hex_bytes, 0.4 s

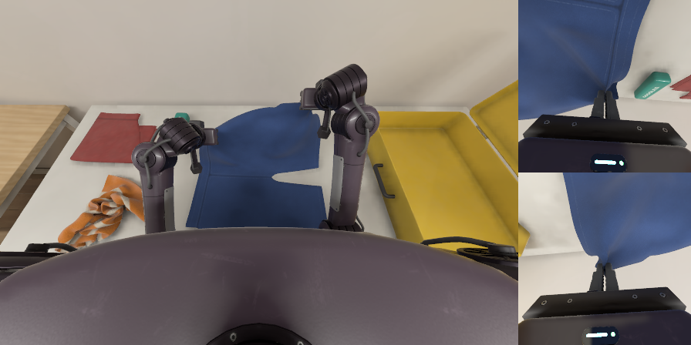R 167 387 444, 0 77 64, -100 -1 0, 4. L -179 472 388, 0 78 63, -100 0 0, 3. Base. Head 0 62. Camera 602, 0 88 47, 100 0 0

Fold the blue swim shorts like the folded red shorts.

8C48035CF7F97287F8FFF83B7FD70F80B7197F4FE1800800800800800
